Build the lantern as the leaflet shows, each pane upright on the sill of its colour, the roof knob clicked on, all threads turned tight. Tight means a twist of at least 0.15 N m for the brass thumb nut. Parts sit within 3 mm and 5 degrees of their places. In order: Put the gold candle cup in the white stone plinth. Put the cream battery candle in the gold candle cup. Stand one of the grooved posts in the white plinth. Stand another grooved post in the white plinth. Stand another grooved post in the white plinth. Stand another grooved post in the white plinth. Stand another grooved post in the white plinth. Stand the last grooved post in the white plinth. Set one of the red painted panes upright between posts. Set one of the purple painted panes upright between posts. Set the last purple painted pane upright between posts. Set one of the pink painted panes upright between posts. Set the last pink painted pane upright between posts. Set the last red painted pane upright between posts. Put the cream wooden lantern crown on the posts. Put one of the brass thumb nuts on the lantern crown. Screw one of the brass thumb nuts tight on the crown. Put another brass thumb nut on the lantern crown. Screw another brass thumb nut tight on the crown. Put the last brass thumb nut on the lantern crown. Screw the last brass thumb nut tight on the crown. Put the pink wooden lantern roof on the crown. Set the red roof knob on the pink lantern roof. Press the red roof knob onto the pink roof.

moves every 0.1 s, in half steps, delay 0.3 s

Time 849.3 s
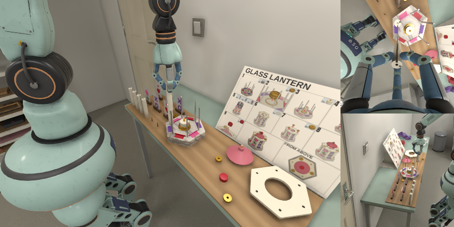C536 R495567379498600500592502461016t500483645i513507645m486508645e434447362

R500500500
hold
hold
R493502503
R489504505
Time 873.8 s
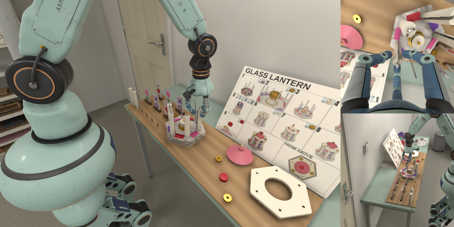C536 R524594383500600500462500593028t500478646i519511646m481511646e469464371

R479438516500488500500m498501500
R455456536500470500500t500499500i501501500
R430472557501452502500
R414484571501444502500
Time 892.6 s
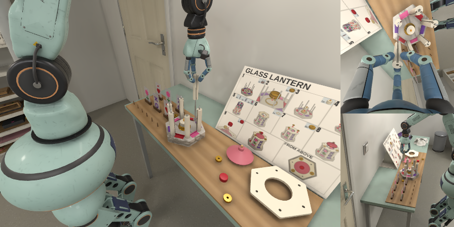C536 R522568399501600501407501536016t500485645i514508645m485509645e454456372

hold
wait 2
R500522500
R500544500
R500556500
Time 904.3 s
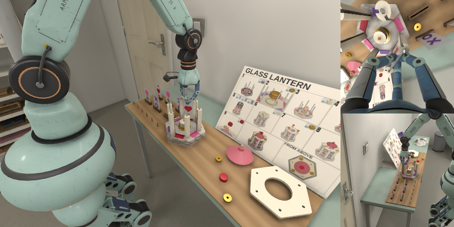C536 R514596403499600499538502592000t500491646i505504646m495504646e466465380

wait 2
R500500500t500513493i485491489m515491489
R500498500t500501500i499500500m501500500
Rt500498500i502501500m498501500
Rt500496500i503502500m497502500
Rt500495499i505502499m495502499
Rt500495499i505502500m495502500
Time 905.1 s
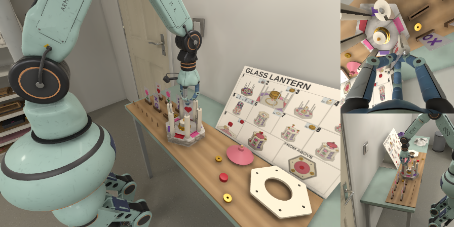C536 R514596403499600499538502592000t500490646i506505646m494505646e466465380

Rt500498500m495501501
R500482500i503501501m497501501
R500458500
R498448501
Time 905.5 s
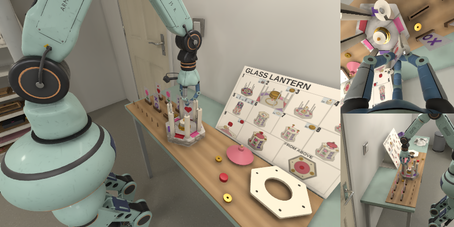C536 R514596403499600499538502592012t500484646i511507646m489507646e466465380

R497450504501502502500t500496500i504502500m496502500
R491460528500518500500t500492500i507504500m493504500
R481474558500536500500t500493500
R471498584500552500500
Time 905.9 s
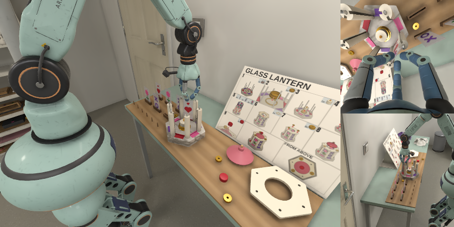C536 R514587403499600499538501592015t500484646i513508646m487508647e461461378

R466520602501562497500
R470544587502552499500
R479558558502536499500
R491554528502520499500
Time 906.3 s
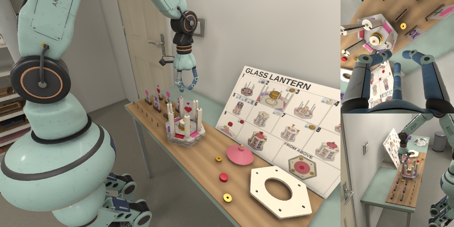C536 R509584417499600499565502576029t500477646i519511646m481511647e458462384

R498538510
R498522501
R499508498
hold
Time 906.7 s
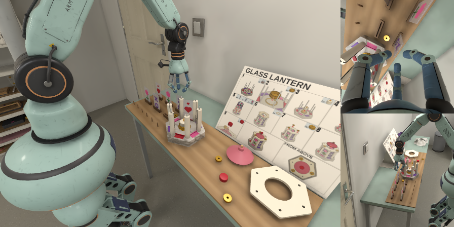C536 R505595429500600499581501559030t500477646i520512646m480512647e462468391

hold
hold
hold
hold
R501512502
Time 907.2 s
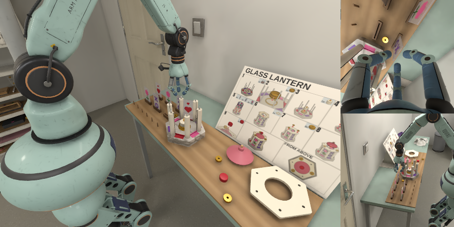C536 R505597428500600500581500559030t500477646i520512646m480512647e462468392

R501524502
R500528500
R498526501t500504500i496497500m504497500
R497522499
R497518499t500504500m504497500
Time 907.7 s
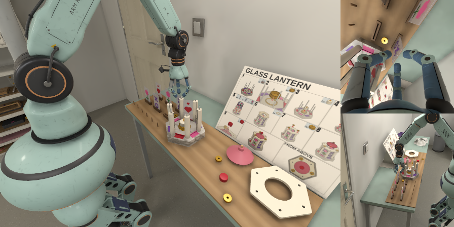C536 R505601429500600500581500559030t500477646i520512646m480512647e464470393

R500510500t500504500i496498500m505498500
Rt500504500i496498500m505498500
Rt500504500i496498500m505498500
Rt500504500i496497500m505497500
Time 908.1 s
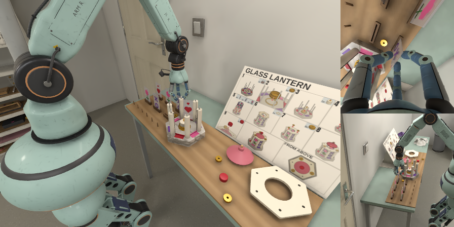C536 R505605429500600500581500559020t500482646i516509647m485509647e466472395

Rt500504500i496497500m505497500
Rt500504500i495497500m505497500
Rt500504500i495498500m505497500
Rt500499500i495497500m505497500
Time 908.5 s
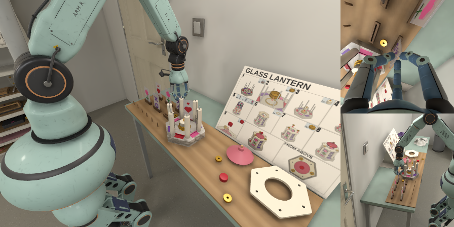C536 R505605429500600500581500559010t500486646i512507647m490506647e466472395

Rt500505498i494496497m507495496
Rt500514492i483490488m517489487
Rt500523486i473485477m527484476
Rt500524484i472484474m529483473
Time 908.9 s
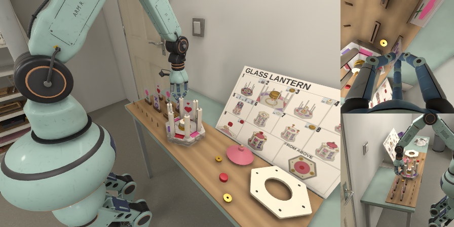C536 R505604429500600500581500559004t500487647i508504648m494504648e466472395

R500496500t500524485i472484475
R500480500
R499458498
R500428496500502500500
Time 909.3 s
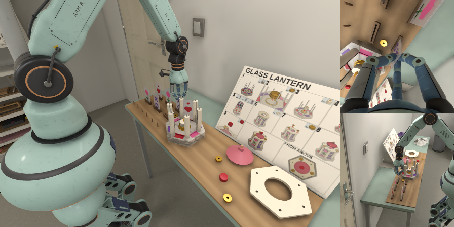C536 R505604429500600500581500559000t500490646i506503646m496503646e465472394

R505406491500504500500
R511396477500508500500
R521396459499516503500
R528406443499522503500
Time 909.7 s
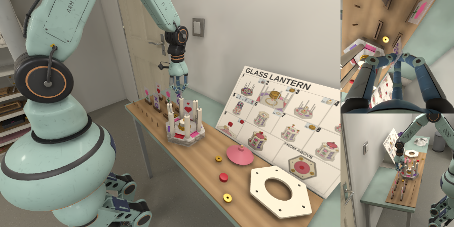C536 R505590428500600500582500558000t500490646i506503646m496503646e459464389

R534416431500526500500
R538428421500530500500
R541438413498534501500
R543456412498536501500
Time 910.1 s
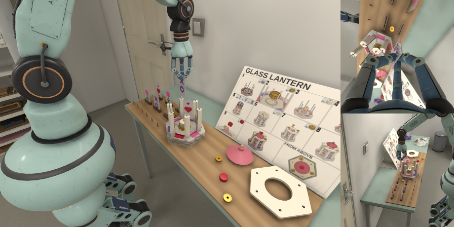C536 R511568416500600501589500545000t500490646i506503646m496503646e451456377

R542478419498532501500
R533504434498526501500
R521526455497518499500
R511532477
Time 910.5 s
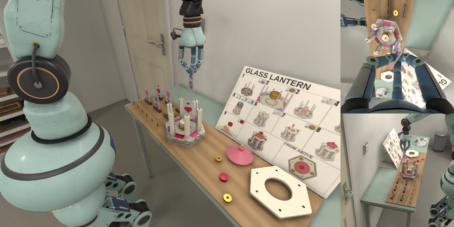C536 R520558397499600501598500521000t500490646i506503646m496503646e450453369

R502526495
R500514500
hold
hold
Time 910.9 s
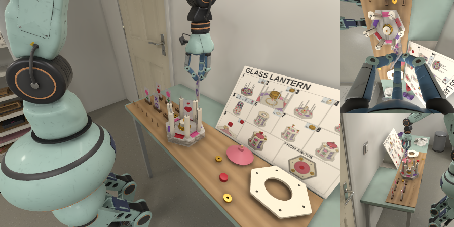C536 R523564391500600500599500513000t500490646i506503646m496503646e453454369

hold
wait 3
R501512502500502500500
R501524502500504500500
R501526502
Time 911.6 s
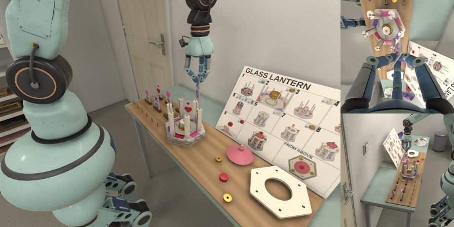C536 R523565391500600500599500513000t500490646i506503646m496503646e454455369

R501522502501502502500
R500518500
R500512500
R500508500
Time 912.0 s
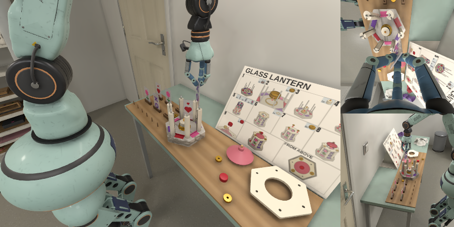C536 R523570391499600500599501511000t500490646i506503646m496503646e457456370

hold
hold
hold
hold
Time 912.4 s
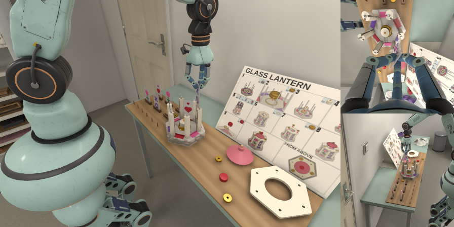C536 R523572391499600500599501510000t500490646i506503646m496503646e458457370

R500516500
R500536500
R500550500
R500556500
R500558500
R500558500
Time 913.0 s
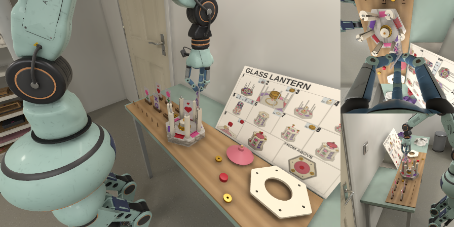C536 R523577391499600500599501510000t500490646i506503646m496503646e461459371

R500554500
R500546500
R498532501499500498500
R498520501
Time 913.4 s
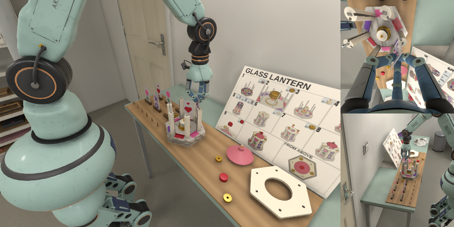C536 R523590391499600500599501510000t500490646i506503646m496503646e468464374

R500510500
hold
hold
hold
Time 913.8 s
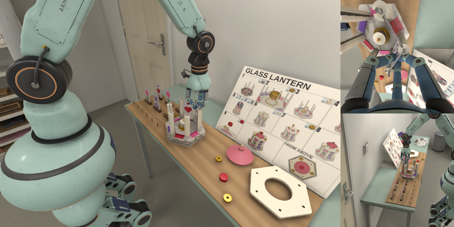C536 R523596391499600500599501510000t500490646i506503646m496503646e470467375

hold
Rt500512494i485491490m516491489
R500500500t500499500i499500500m501500500
Rt500498500i502501500m498501500
Rt500496500i503502500m497502500
Rt500497499i503502499m497502499
R500500500
Rt500500499i503502500m496502500
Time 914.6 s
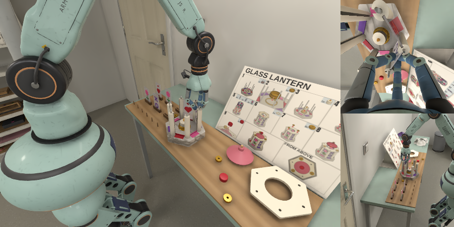C536 R523596391500600500599500510003t500488646i507504647m494504647e470467375

R500484500t500501501i503502501m495502501
R500464500t500500501
R498446501
R495434504t500497500i503501500m497501500
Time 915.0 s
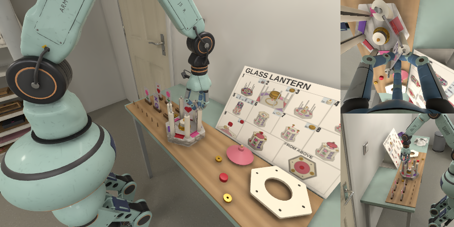C536 R523596391500600500599501510009t500485645i510506646m491506646e470467375

R481440520500494500500t500492500i508504500m492504500
R460458538501486502500m493504500
R441482558501482502500
R424500573500478500500
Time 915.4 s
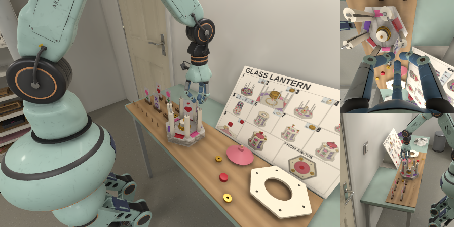C536 R523585392500600500599500510014t500485646i513507646m487508647e464461373

R415514579500474500500
R416522581501474502500
R418528580501474502500
R419532577501474502500
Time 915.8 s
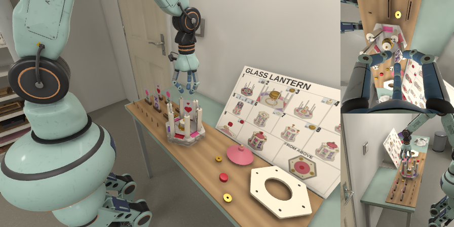C536 R508581406500600500597500526029t500478646i520511646m480511647e453457377

R418536576501476502500
R422538574503478501500
R433536564503480501500
R447532551503484501500
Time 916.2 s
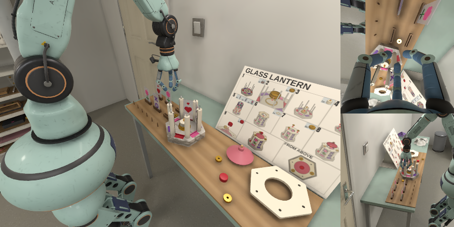C536 R492586421500600499590501543030t500478646i520511646m480512647e450457383

R461528536503488501500
R477520522501492502500
R490512511
R497504504
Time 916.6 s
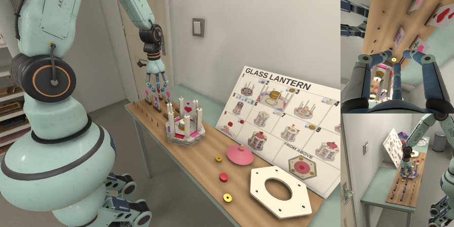C536 R476594436500600500582500557030t500478646i520511646m480512647e448461394

hold
hold
hold
hold
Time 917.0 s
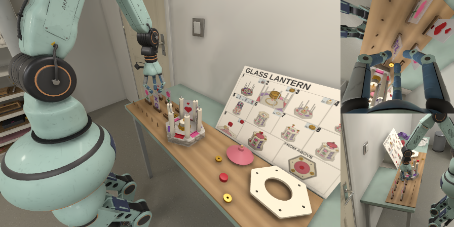C536 R474596438499600500581501559030t500478646i520511646m480512647e448462396

hold
R498512501
R498526501499498498500
R498530501
R497526499t500504500i496498500m505497500
R496522497
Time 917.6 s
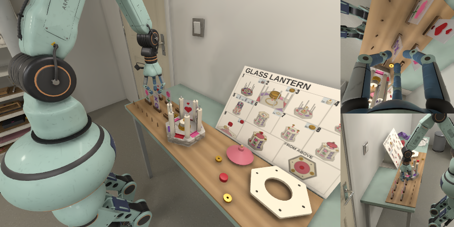C536 R474599438500600500581501559030t500478646i520511646m480512647e449464397

R499518498t500504500i496498500
Rt500504500i496498500m505497499
Rt500504501i496498500m505497500
R500500500t500504500i496498500
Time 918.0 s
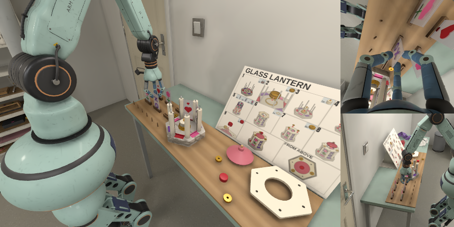C536 R473604438500600500581500559022t500481646i517510647m484509647e451466400

Rt500505500i496498500m504498500
Rt500505500i496497500m505497500
Rt500505500i496497500m505497500
Rt500505500i495497500m505497500
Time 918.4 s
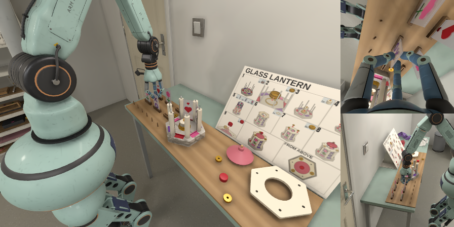C536 R473605438500600500581500559011t500486646i512507647m489506647e451467400

Rt500500499i495497499m500500499
Rt500499499i494497499
Rt500507497i494496496m508494496
Rt500517492i484490489m519488488
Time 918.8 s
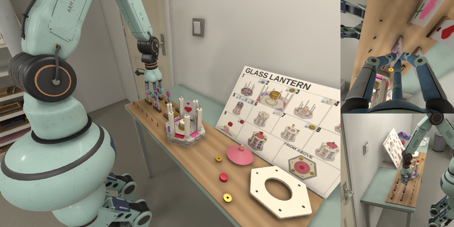C536 R473604438500600500581500559005t500489648i509506647m492505648e451467400

Rt500526485i475485478m529483477
R500496500t500527483i472483475m530481474
R500480500m529481474
R500460500i472483475
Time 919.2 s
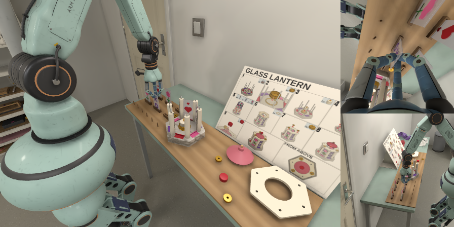C536 R473605438500600500581500559000t500491646i506504646m495504646e451467400

R501446497500502500500t500524484
R504436489500504500500
R512430470500510500500
R524428447500516500500
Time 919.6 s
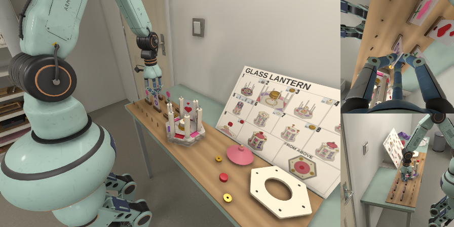C536 R473599438500600500581500559000t500492646i506504646m495505646e449464398

R531428428500520500500
R533428419498522501500
R537432414498524501500m528480474
R538436412498526501500
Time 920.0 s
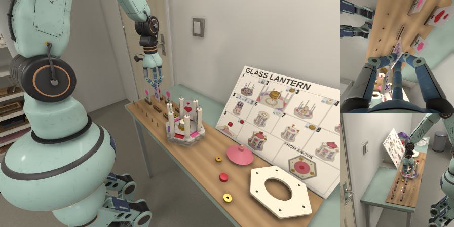C536 R477583429500600500586500552000t500492646i506504646m495504646e444456386

R538440407498528501500
R540446406497528499500
R538458412497526499500
R535472420497522499500
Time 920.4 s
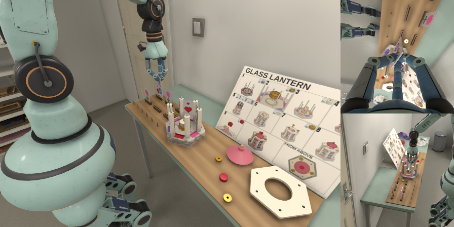C536 R486567408500600501595500532000t500492646i506504646m495504646e434447367

R528492436497518499500
R519512456498514501500
R513524476m528479473
R506524493
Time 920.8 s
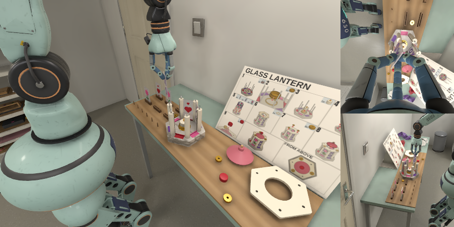C536 R493560392500600501599500517000t500492646i506504646m495504646e430446362

R500514500
hold
hold
hold
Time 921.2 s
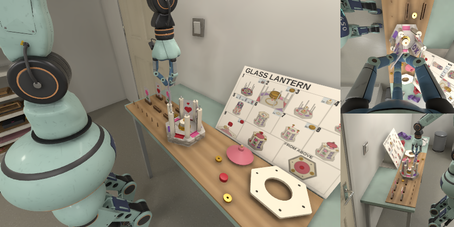C536 R495565388499600500599501512000t500492646i506504646m495504646e432447363

hold
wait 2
R502512499498500501500
R502522499498502501500t501524484m527478473
R501524502498502501500
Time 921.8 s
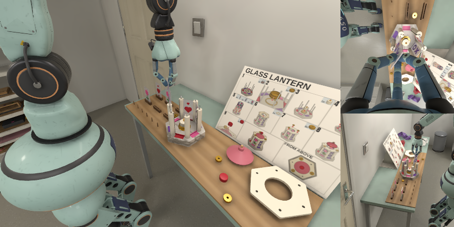C536 R495565388500600500599500513000t500492646i506504646m495504646e433447363

R501520502
R500516500
R500512500t500525483m529482473
R500506500
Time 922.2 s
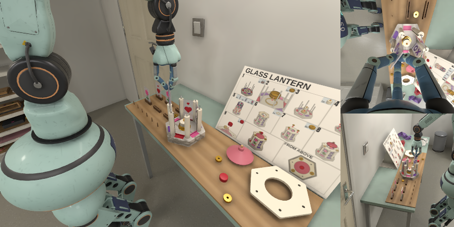C536 R495570388499600498599501512000t500491646i505504646m495504646e437448364

hold
hold
hold
hold
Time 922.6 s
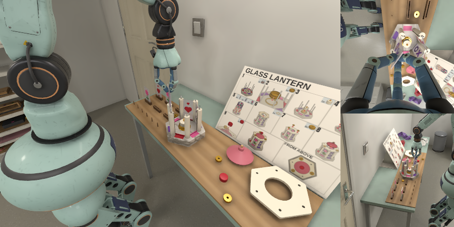C536 R495571388499600499599501512000t500492646i506504646m495504646e438448365

R500518500
R500538500
R500550500
R500556500
R500558500500500500500
R500558500
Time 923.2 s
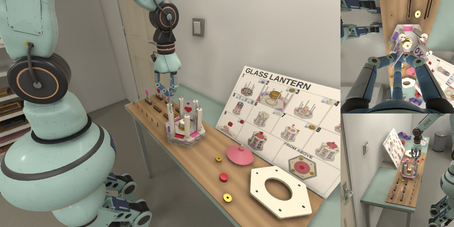C536 R495578388499600498599501512000t500492646i506504646m495504646e443450367

R500554500
R500546500
R500534500
R500522500
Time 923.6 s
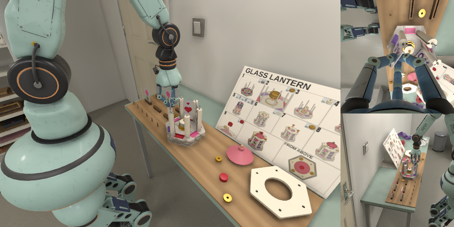C536 R495591388498600498599502512000t500492646i506504646m495504646e453455371

R499510498500500500500
hold
hold
Rm529481474
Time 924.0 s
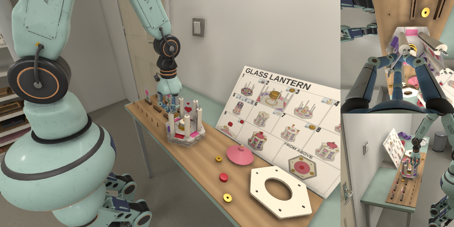C536 R495596388499600498599502512000t500492646i506504646m495505646e457457373

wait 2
R500500500t500513493i485490489m516490489
Rt500501500i499500500m501500500
Rt500498500i502501500m498501500
Rt500496500i503502500m497502500
Rt500494499i505502499m494502499
Rt500494499i505502500m494502500
